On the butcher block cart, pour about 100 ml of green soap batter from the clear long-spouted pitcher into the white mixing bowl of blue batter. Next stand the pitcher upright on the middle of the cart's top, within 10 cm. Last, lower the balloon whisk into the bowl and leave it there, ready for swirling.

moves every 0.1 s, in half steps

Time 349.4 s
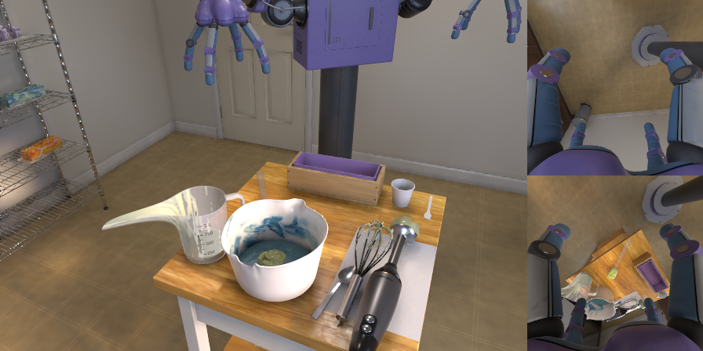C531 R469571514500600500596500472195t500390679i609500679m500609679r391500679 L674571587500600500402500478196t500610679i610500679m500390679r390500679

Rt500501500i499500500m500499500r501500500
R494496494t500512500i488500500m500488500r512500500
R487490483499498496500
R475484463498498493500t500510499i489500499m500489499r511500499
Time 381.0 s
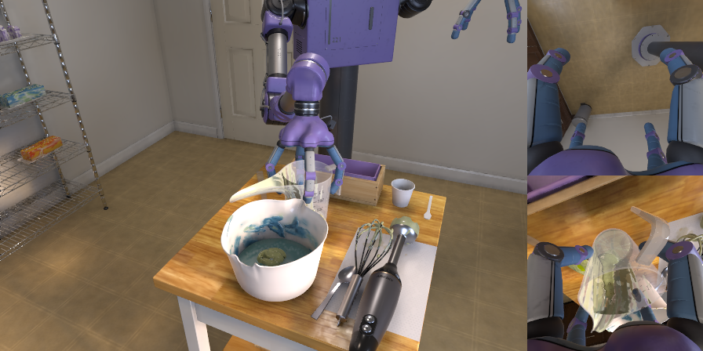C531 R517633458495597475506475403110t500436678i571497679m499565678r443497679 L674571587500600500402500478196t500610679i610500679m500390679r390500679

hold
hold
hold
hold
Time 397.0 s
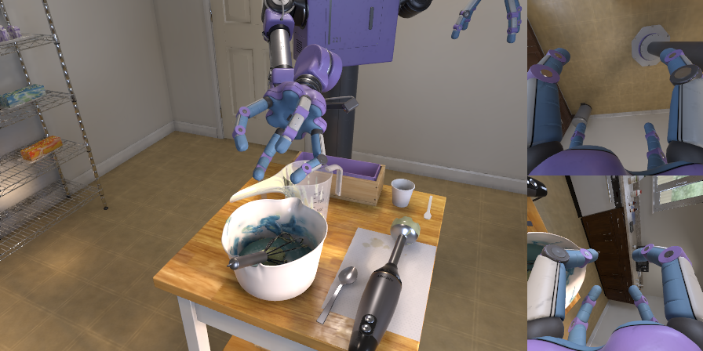C531 R497584407460536416417447517090t500445679i555500679m500555678r445500678 L674571587500600500402500478196t500610679i610500679m500390679r390500679

R501496503
hold
hold
hold
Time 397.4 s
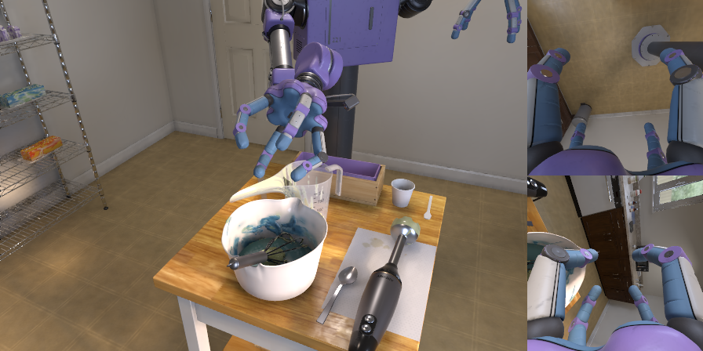C531 R498584408460536416417447517090t500445679i555500679m500555678r445500678 L674571587500600500402500478196t500610679i610500679m500390679r390500679

hold
hold
hold
hold
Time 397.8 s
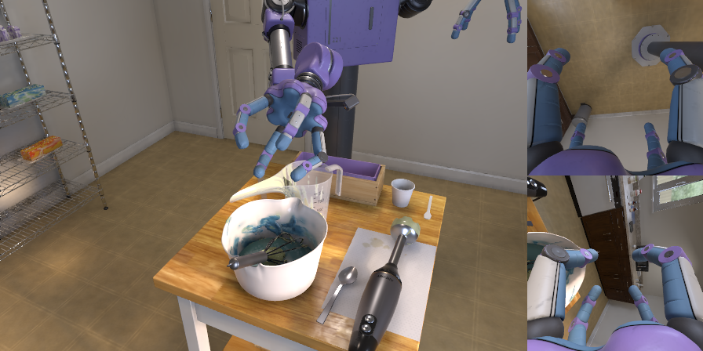C531 R497584408460536416417447517090t500445679i555500679m500555678r445500678 L674571587500600500402500478196t500610679i610500679m500390679r390500679

hold
hold
hold
hold
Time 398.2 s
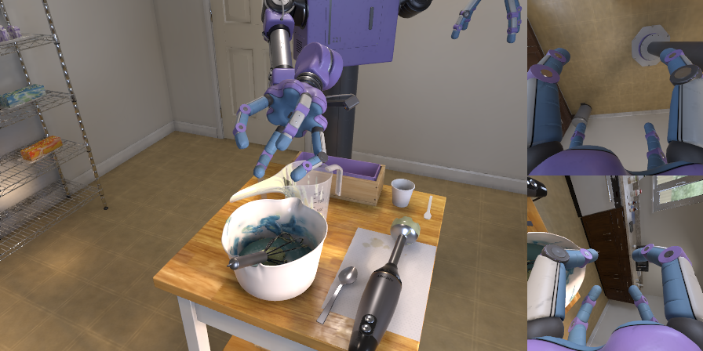C531 R497584408460536416417447517090t500445679i555500679m500555678r445500678 L674571587500600500402500478196t500610679i610500679m500390679r390500679

hold
hold
hold
hold
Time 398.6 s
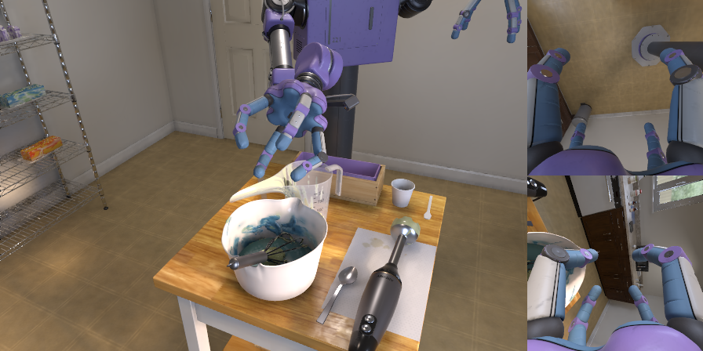C531 R497584408460536416417447517090t500445679i555500679m500555678r445500678 L674571587500600500402500478196t500610679i610500679m500390679r390500679

done
